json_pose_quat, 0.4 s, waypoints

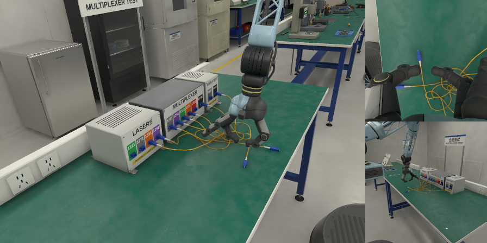R 613 192 75, 12 9 -99, 98 -17 10, 22, tips 0 -24 158, 30 125 157, 0 22 160, -30 125 156. Camera 515 1005 585, 31 -83 -46, -95 -32 -7
{"arm": {"position": [0.613, 0.192, 0.075], "rotation": [0.003, 0.761, 0.644, 0.074], "gripper": 0.022, "thumb": [0.000, -0.024, 0.158], "index": [0.030, 0.125, 0.157], "middle": [0.000, 0.022, 0.160], "ring": [-0.030, 0.125, 0.156]}}

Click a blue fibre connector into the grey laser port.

{"arm": {"position": [0.597, 0.190, 0.029], "rotation": [-0.017, 0.717, 0.695, 0.045], "index": [0.030, 0.124, 0.157]}}
